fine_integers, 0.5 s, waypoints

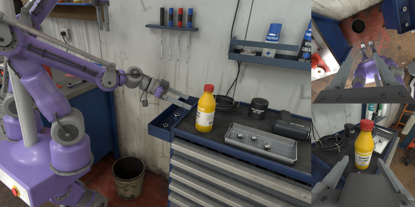R 285 -513 1077, 45 -78 -42, -87 -50 0, 80. L 349 -22 1321, 0 0 -100, -28 -96 0, 56. Camera -404 -792 1451, 75 47 -46, 53 -85 1
28508,-51273,107666,19705,-11329,12540,8000,34922,-2177,132091,31079,-4480,14,5600

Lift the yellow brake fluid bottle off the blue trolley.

33325,-59802,103113,19717,-11337,12526,8000,34930,-2169,132079,31081,-4473,11,5600
